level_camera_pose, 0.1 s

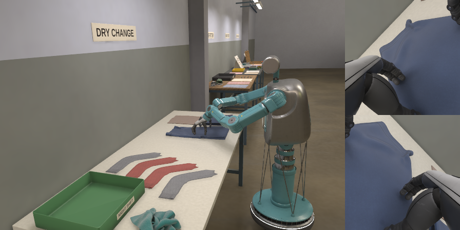R 248 703 2188, 0 100 0, -94 0 35, 69, tips 15 5 125, 21 89 125, 4 89 125. L 186 705 2013, 0 100 0, 93 0 -36, 69, tips 15 -5 124, 21 -88 126, 4 -89 125. Base. Camera 1539, -1 26 96, 100 5 0
R562676797500600500406500535069t500500500i500500500m500500500 L546676753500600500593500464069t500500500i500500500m500500500 B500500500

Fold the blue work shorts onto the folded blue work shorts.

R562677797500600500406500535069 L546677753500600500593500464069
